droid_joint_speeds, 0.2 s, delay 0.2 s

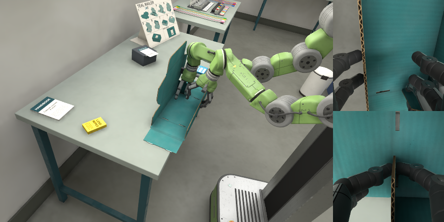R joints 6 13 30 55 34 -116 -45, 574 -270 819, 6 -10 -99, 23 97 -8, 0, tips 19 1 140, 18 15 144, -18 76 146, -18 -38 146. L joints -41 22 15 70 30 -115 -115, 514 -144 868, 27 -6 -96, 94 -21 27, 63, tips 18 38 146, 18 -41 146, -18 -41 146, -18 38 147. Torso joints 733. Base. Camera 597 738 1506, 4 -76 -65, -98 -17 13

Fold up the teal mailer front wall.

[-0.01, 0.00, -0.01, -0.01, -0.01, 0.01, 0.01, 1.00, 0.000, 0.000, 0.000, 0.000, 0.000, 0.000, 0.000, 0.000, 0.000, 0.000, 0.000, 0.000, 0.05, -0.13, 0.19, 0.14, 0.22, -0.36, 0.13, 0.65, 0.000, 0.000, 0.000, 0.000, 0.005, 0.000, 0.000, 0.006, 0.001, 0.000, 0.000, 0.000, 0.000, 0.000, 0.000, 0.00]
